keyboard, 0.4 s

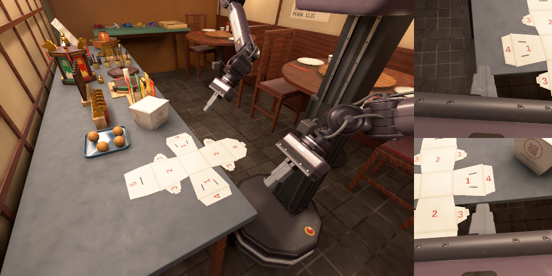R 8 366 656, -61 73 -32, -46 0 89, 0. L 164 366 295, -64 73 -23, -33 1 94, 0. Base. Camera 1237, 1 61 79, 100 -2 0

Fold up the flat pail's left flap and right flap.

R> a1 w1 L> a1 w1 B 82 -59 3.6
